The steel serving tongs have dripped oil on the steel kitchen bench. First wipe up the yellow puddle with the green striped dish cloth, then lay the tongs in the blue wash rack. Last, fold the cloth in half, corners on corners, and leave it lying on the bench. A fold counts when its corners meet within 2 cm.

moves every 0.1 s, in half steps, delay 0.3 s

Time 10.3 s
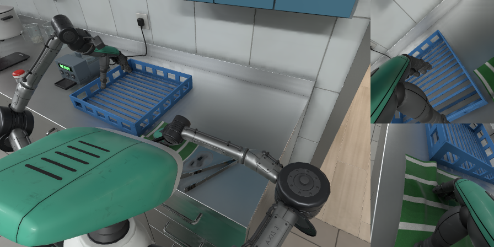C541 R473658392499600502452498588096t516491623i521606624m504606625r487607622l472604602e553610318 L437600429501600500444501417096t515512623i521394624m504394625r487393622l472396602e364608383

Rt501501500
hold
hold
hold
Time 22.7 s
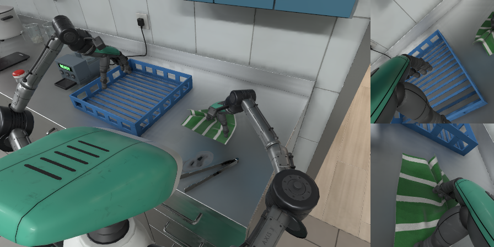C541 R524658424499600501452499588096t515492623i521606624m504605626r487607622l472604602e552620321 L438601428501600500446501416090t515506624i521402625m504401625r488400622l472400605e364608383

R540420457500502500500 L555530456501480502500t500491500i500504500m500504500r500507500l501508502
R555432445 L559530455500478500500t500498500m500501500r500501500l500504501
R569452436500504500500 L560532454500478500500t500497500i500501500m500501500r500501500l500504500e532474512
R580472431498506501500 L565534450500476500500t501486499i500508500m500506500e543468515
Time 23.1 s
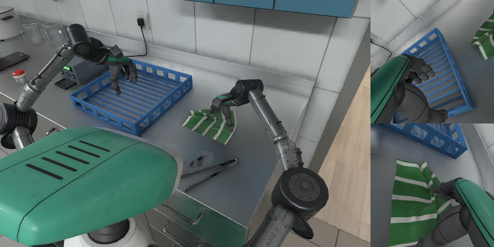C541 R530641417499600502453498588096t515488623i521606624m504606626r487607622l472604602e555614317 L450607419500600500459500409061t515490624i521415626m504414625r488415622l473412609e368606385

R585480427498506501500 L572536444500474500500t499500500i500502500m500503500r500502500e554464517
R587486426497506499500 L577540440500470500500t500503500e572460520
R587486428497506499500 L580540437500468500500
R587486428497506499500e527502436 L582540436500468500500
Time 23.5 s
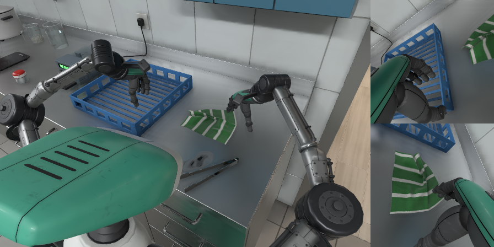C541 R547636403499600502457498590096t515488623i521606624m504606626r487607622l472604602e565612303 L464615408500600500476500403051t515484624i521419626m504417625r488416622l473415609e377600389

R587488426498506501500e522500435 L584542436499468498500e605454504
R586486429498506501500e518500441 L584542436499468498500e609448491
R581488432498506501500e514502449 L583542434500468500500e614452482
R562490447 L581542434500468500500e616454469
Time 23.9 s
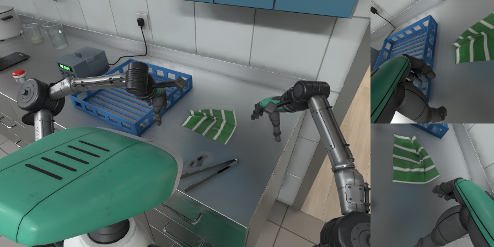C541 R566633387500600501461499592096t515488623i521606624m504606626r487607622l472604602e571613289 L481624395500600500499500400058t515489624i521417626m504417625r488416622l473415609e396591392

R543492464497502499500 L582542436499468498500e617462460
R521494482497502499500 L579544439499468498500e614474455
L574550443499470498500e607482449
R500500500 L564554451500474500500e593498456
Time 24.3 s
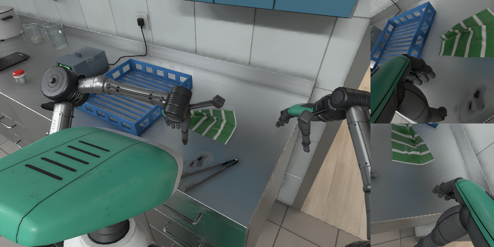C541 R577631378500600500463500593096t515488623i521606624m504606626r487607622l472604602e573613281 L496632383499600500520500402058t515489624i521417626m504417625r488416622l473415609e421581386

L552556461500478500500e578514469
L536550475499484498500
L522536484499490498500
L510518492499494498500
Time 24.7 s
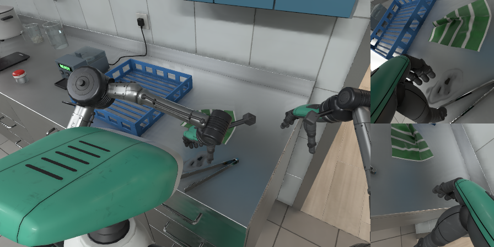C541 R578631377500600500464500593096t515488623i521606624m504606626r487607622l472604602e573613280 L511644372499600500541501409058t515489624i521417626m504417625r488416622l473415609e441581377

hold
hold
hold
hold
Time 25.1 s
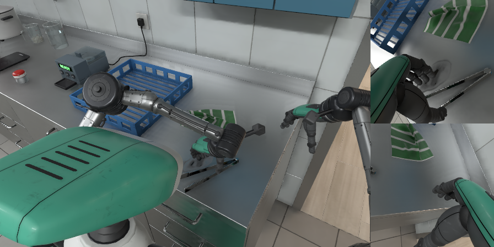C541 R578631377500600500464500593096t515488623i521606624m504606626r487607622l472604602e573613280 L513648370500600500544500410058t515489624i521417626m504417625r488416622l473415609e446583376

L500508500
L500518500
L500528500
L500532500
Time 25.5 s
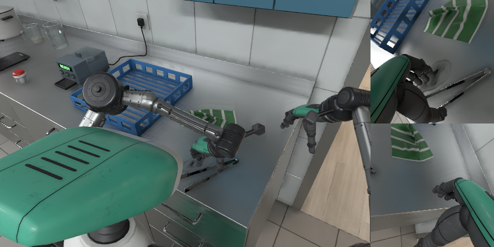C541 R578631377500600500464500593096t515488623i521606624m504606626r487607622l472604602e573613280 L513648371500600500544500410058t515489624i521417626m504417625r488416622l473415609e446583376

L499530498
L499526498
L500518500
L500512500
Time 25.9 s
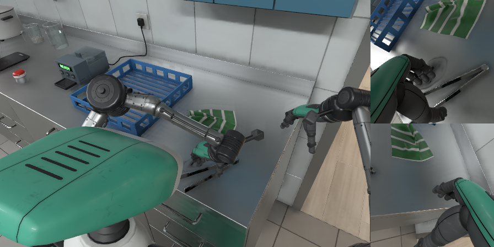C541 R578631377500600500464500593096t515488623i521606624m504606626r487607622l472604602e573613280 L513655371500600500544500410058t515489624i521417626m504417625r488416622l473415609e448586377

L500506500
hold
hold
hold
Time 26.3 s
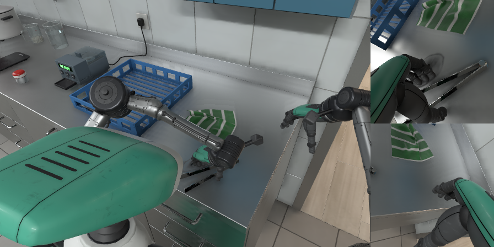C541 R578631377500600500464500593096t515488623i521606624m504606626r487607622l472604602e573613280 L513658371500600500544500410058t515489624i521417626m504417625r488416622l473415609e449587378

Lt500495500i500505500m500505500r500505500l500505500
hold
Lt500495500m500505500r500505500l500505500
Lt500496500i500505500m500505500r500505500l500505500
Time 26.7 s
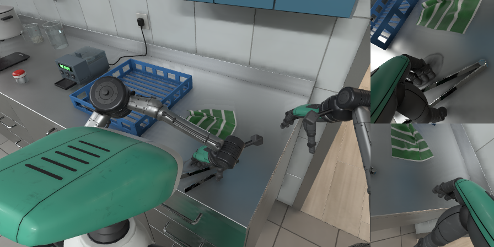C541 R578631377500600500464500593096t515488623i521606624m504606626r487607622l472604602e573613280 L513658371500600500544500410054t515487624i521419626m504419625r488418622l473418609e449587378

Lt500496500i500506500m500505500r500505500l500505500
Lt500496500m500505500r500505500l500505500
Lt500496500i500506500m500505500r500505500l500505500
Lt499496500i500506500m500505500r500505500l500505500
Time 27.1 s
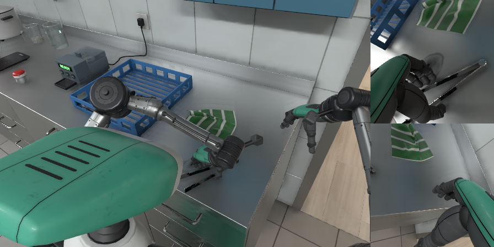C541 R578631377500600500464500593096t515488623i521606624m504606626r487607622l472604602e573613280 L513658371500600500544500410043t515483624i521425626m504424625r488424622l473423609e449587378

Lt499496500i500506500m500505500r500505500l500505500
Lt500496500i500506500m500505500r500505500l500505500
Lt500501500i500506500m500505500r500499500l500505500
Li500506500m500505500r500498500l500505500
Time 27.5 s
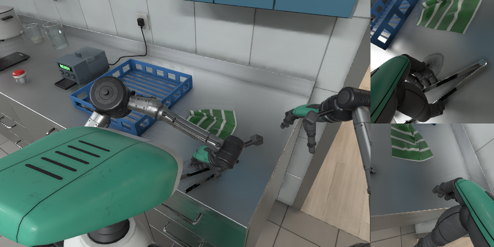C541 R578631377500600500464500593096t515488623i521606624m504606626r487607622l472604602e573613280 L513658371500600500544500410032t515479625i521433626m504431625r488430622l473430609e449587378

Lt500498500i500502500m500501500r500501500l500506500
Lt501490499i500502499r500501500
Lt501484497i500504498m500500499r500502499
Lt501483496i500507497m500503498r500502499
